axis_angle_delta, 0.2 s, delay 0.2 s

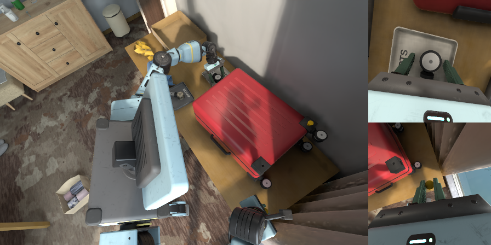R 508 -185 315, 41 13 -90, 30 -95 0, 19. L 488 617 27, 16 -37 -91, -91 -42 0, 72. Base. Camera 366 -186 1068, -11 45 -89, 98 -10 -17

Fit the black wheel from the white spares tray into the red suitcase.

right gripper: 0.0
left position: 0.1 -0.2 -0.4; rotation: 0.25 -0.82 0.51 0.1
base: 0.0 0.0 0.0
